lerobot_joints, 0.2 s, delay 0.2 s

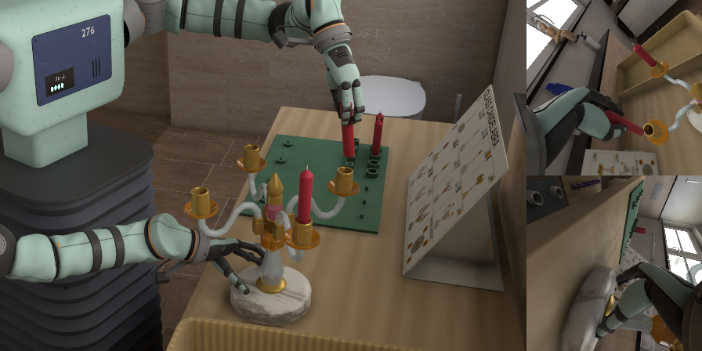R joints 40 29 -69 94 4 -26 -4, 469 35 37, 80 14 -59, -12 99 8, 78, tips 3 -5 104, 13 87 105, 3 84 106. L joints 74 48 -39 94 92 -97 46, 579 138 356, 11 10 -99, -83 56 -3, 12, tips 13 -27 104, 21 -50 106, 5 -53 105. Torso joints 291. Base. Camera 1036 -834 818, -47 74 -48, 84 55 2
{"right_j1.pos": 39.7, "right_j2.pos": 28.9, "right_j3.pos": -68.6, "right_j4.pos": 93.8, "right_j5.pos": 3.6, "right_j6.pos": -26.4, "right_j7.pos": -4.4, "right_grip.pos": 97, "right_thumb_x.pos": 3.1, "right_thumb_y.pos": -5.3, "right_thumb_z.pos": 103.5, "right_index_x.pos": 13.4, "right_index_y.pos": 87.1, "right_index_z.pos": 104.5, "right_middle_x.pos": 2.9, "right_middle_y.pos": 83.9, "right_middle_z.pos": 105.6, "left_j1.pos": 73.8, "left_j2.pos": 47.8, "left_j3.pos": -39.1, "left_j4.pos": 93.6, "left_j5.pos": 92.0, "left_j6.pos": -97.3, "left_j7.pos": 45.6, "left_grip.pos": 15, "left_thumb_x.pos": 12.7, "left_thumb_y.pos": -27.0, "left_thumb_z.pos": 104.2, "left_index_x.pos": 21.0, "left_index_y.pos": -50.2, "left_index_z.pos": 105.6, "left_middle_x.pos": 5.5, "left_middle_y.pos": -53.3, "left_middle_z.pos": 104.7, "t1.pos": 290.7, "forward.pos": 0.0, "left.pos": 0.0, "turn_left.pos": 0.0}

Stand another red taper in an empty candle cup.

{"right_j1.pos": 39.7, "right_j2.pos": 28.6, "right_j3.pos": -68.9, "right_j4.pos": 92.7, "right_j5.pos": 3.7, "right_j6.pos": -26.2, "right_j7.pos": -4.4, "right_grip.pos": 93, "right_thumb_x.pos": 12.9, "right_thumb_y.pos": -3.4, "right_thumb_z.pos": 105.3, "right_index_x.pos": 18.0, "right_index_y.pos": 82.9, "right_index_z.pos": 106.1, "right_middle_x.pos": 3.1, "right_middle_y.pos": 84.1, "right_middle_z.pos": 105.6, "left_j1.pos": 72.5, "left_j2.pos": 46.9, "left_j3.pos": -39.4, "left_j4.pos": 93.6, "left_j5.pos": 89.9, "left_j6.pos": -95.6, "left_j7.pos": 44.6, "left_grip.pos": 0, "left_thumb_x.pos": 15.0, "left_thumb_y.pos": -42.0, "left_thumb_z.pos": 99.2, "left_index_x.pos": 19.3, "left_index_y.pos": -42.9, "left_index_z.pos": 103.2, "left_middle_x.pos": 5.0, "left_middle_y.pos": -46.4, "left_middle_z.pos": 102.7, "t1.pos": 290.3, "forward.pos": 0.2, "left.pos": -0.1, "turn_left.pos": 0.0}
